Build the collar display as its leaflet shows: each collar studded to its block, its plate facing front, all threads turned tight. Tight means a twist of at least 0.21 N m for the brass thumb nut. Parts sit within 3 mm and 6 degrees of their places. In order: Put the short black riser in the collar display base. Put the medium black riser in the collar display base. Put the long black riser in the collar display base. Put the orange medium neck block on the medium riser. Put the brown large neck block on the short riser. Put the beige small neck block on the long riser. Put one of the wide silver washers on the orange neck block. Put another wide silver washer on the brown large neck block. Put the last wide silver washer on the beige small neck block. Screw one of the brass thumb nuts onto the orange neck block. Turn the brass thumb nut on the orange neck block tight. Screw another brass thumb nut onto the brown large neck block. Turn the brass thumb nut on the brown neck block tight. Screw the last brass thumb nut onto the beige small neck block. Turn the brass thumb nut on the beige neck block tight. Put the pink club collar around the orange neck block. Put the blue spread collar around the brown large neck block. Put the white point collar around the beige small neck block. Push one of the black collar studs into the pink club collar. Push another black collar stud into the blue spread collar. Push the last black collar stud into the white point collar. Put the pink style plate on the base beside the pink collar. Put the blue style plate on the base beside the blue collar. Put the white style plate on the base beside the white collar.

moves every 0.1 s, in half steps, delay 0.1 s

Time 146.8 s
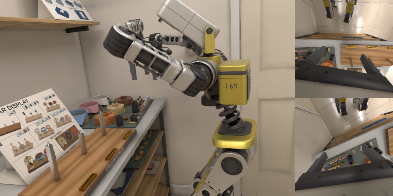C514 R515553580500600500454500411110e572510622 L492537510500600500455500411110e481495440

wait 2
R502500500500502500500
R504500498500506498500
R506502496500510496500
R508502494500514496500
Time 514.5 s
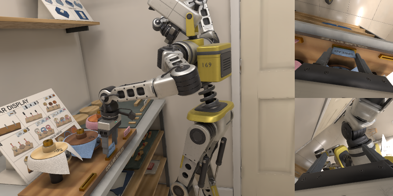C514 R561514597572564474542430443110e587452624 L456596456486599503472499404071e531530430

hold
L500506500
L500512500
hold
L498502500500500500511
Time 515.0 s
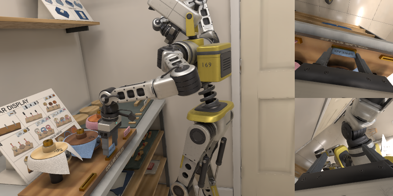C514 R561514597572564474542430443110e587452624 L456598456486599504472499404071e531530430

hold
hold
hold
L502496500
L502476500
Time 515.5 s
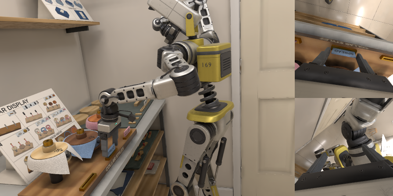C514 R561514597572564474542430443110e587452624 L456598456486599504472499404082e530530430

L500454506
L494436530e488490497
L487428555e468492496
L480428575e442496497
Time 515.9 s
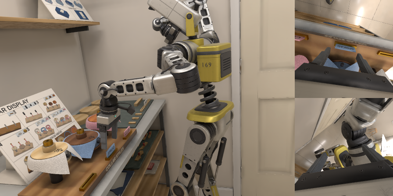C514 R561514597572564474542430443110e587452624 L456589459485599504472499404082e530528429

L479436585502498498500
L479444591
L478450595
L476462602500500500500
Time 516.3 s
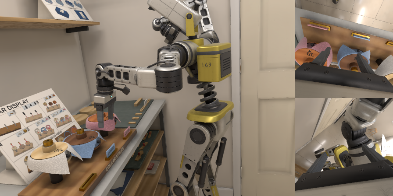C514 R561514597572564474542430443110e587452624 L451574477486599504473500404082e515527429

L476472604
L476476604500498500500
L476478606
L480482607
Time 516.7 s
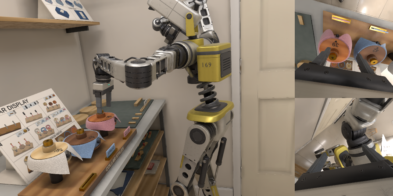C514 R561514597572564474542430443110e587452624 L446567499486599503474499404082e491522436

L488488607
L506500604
L526512603502498500500e430482574
L536518602e437480580
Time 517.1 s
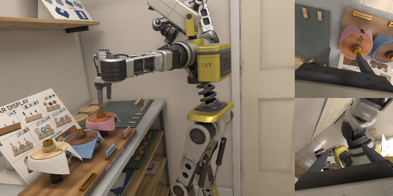C514 R560514597572564474542430443110e587452623 L445565523486599503474499403082e470517452

L538520602
L540520602
L540520600500498500500
L540520600
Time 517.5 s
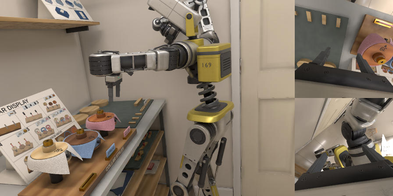C514 R560514597572564474542430443110e587452623 L453569545486599503475500403082e456514472

L540520602
L542520602502500500500e481502615
L540520600e490500611
L540522600502498500500e501504612
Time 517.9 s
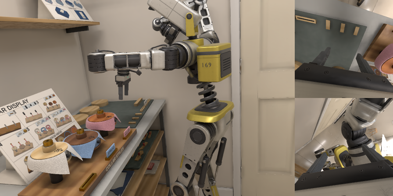C514 R560514597572564474542430443110e587452623 L463573568486599503476499403082e450514497

L540522602
L540520602
L540520600
L540520600
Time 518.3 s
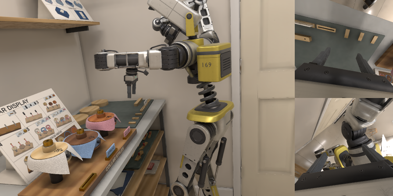C514 R560514597572564474542430443110e587452624 L472578590486599503477500403082e452516522

L540520600500498500500e544512600
L538520602e554510597
L538520600e561514593
L538522596502500500500
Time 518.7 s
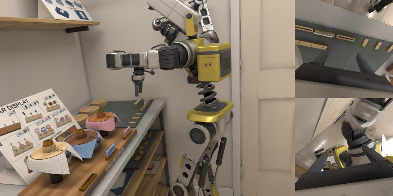C514 R560514597572565474542430443110e587452624 L481583612486599502479499402082e462519545

L533524588
L519534557
L505538524
L496526504
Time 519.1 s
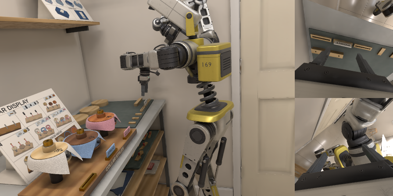C514 R561514597572564474542430443110e587452624 L489589630487599502479499402082e476524560

hold
L498500500
hold
hold
L498514500
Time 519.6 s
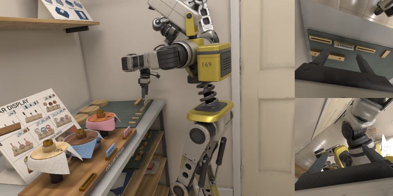C514 R561514597572564474542430443110e587452624 L489592630486599503479500402082e477526560

L500528500
L500536500
L500538502
L500534500
